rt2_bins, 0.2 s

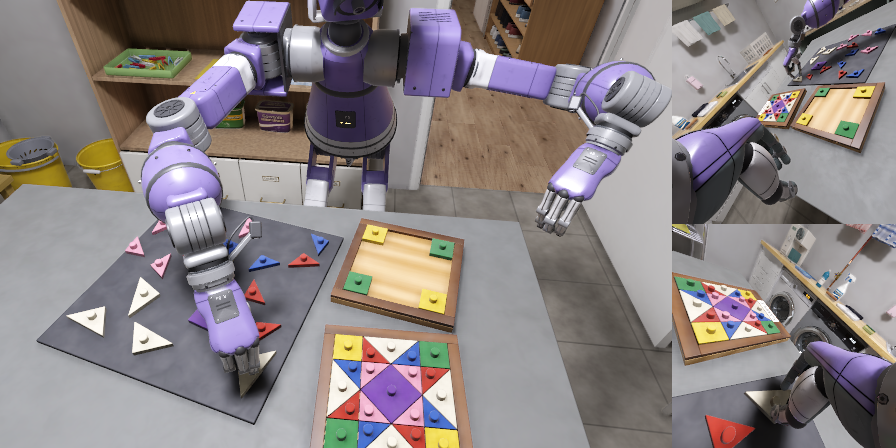R 715 -87 47, 0 0 -100, 85 53 0, 14, tips 15 27 125, 15 67 126, 6 44 74, -10 40 66. L 446 404 150, 0 0 -100, -76 65 0, 25, tips 15 -27 124, 21 -67 125, 4 -67 125, -12 -67 122. Base. Camera 1040 86 638, -74 -8 -67, -11 99 1

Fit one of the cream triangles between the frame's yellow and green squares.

0 128 128 127 128 128 128 221 128 129 128 128 127 128 128 128 128 128 128 128 128 128 128 128 128 128 190 128 128 128 128 128 128 128 128 128 128 128 128 128 128 128
